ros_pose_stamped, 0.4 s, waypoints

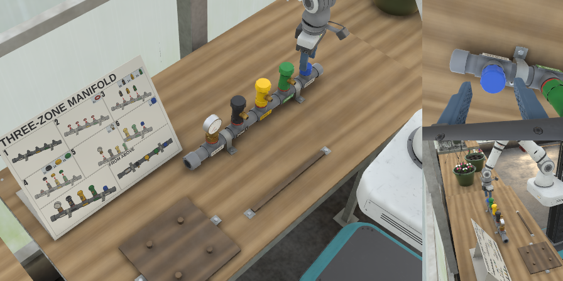R 521 -111 113, 0 0 -100, -21 98 0, 52. Base. Camera -47 947 1228, 41 -46 -79, -75 -67 0
pose: {position: {x: 0.5211, y: -0.1106, z: 0.1129}, orientation: {x: 0.105, y: -0.994, z: -0.001, w: 0.002}}
gripper: {position: 0.0521}
base: {forward: 0.0000, left: 0.0000, turn_left: 0.000}

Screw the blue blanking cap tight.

pose: {position: {x: 0.5211, y: -0.1106, z: 0.1629}, orientation: {x: 0.385, y: -0.923, z: -0.003, w: 0.004}}
base: {forward: 0.0006, left: 0.0000, turn_left: 0.000}
